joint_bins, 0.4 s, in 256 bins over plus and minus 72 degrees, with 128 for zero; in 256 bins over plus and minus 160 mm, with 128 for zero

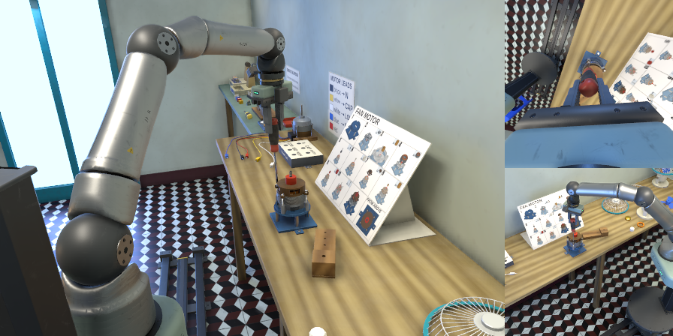R joints -1 39 -32 66 20 80 96, 630 -173 282, 0 0 -100, 82 -57 0, 31. Torso joints 507. Base. Camera -439 -409 610, 89 25 -38, 25 -97 -7

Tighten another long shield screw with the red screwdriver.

137 125 146 129 116 126 50 50 128 128 128 128
